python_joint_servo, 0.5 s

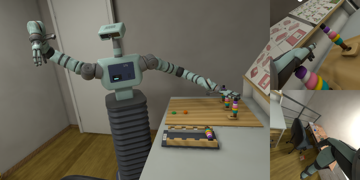R joints 39 127 -9 101 149 -92 43, 336 -426 512, 0 1 -100, 100 0 0, 81, tips 13 -10 103, 18 89 104, 3 90 105. L joints -23 61 14 87 19 -26 64, 350 689 75, 39 28 -88, -72 -50 -48, 0, tips 54 -81 67, 20 -68 88, 4 -71 93. Torso joints 398. Base. Camera 1279 -111 565, -95 15 -29, 19 97 -13
right.servo_j([0.689, 2.209, -0.153, 1.758, 2.602, -1.610, 0.747])
right.gripper.move(0.081)
right.move_thumb(0.013, -0.010, 0.103)
right.move_index(0.018, 0.089, 0.104)
right.move_middle(0.003, 0.090, 0.105)
left.servo_j([-0.404, 1.062, 0.238, 1.527, 0.339, -0.447, 1.113])
left.gripper.move(0.000)
left.move_thumb(0.054, -0.081, 0.067)
left.move_index(0.020, -0.068, 0.088)
left.move_middle(0.004, -0.071, 0.093)
torso.move(0.398)
base.move(0.000, 0.000, 0.000)

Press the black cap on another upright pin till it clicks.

right.servo_j([0.640, 2.215, -0.099, 1.758, 2.604, -1.609, 0.761])
left.servo_j([-0.368, 1.025, 0.216, 1.457, 0.291, -0.382, 1.088])
left.move_thumb(0.054, -0.081, 0.066)
left.move_middle(0.004, -0.070, 0.093)
